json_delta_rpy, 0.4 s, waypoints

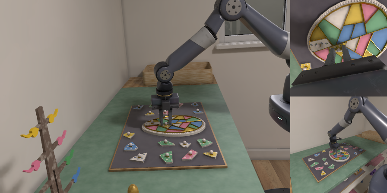R 615 24 43, 1 -14 -99, -99 -10 0, 24. Base. Camera 582 1128 484, 10 -95 -28, -99 -8 -8

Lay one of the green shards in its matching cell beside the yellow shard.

{"arm": {"position": {"x": 0.4, "y": 7.1, "z": 9.3}, "rotation": {"roll": 0.0, "pitch": 0.3, "yaw": 2.0}}}
